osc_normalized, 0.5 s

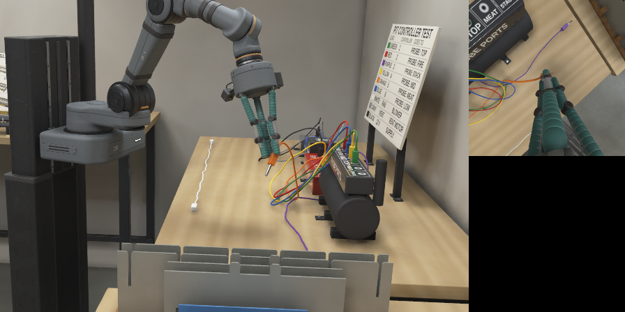R 665 -187 1045, 34 -21 -92, 32 -89 32, 17. Base. Camera 1033 -1457 1347, -33 92 -23, 94 34 3

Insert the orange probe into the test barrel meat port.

[0.053, 0.120, 0.121, 0.403, -0.224, -0.349, 1.00, 0.000, 0.000, 0.000]
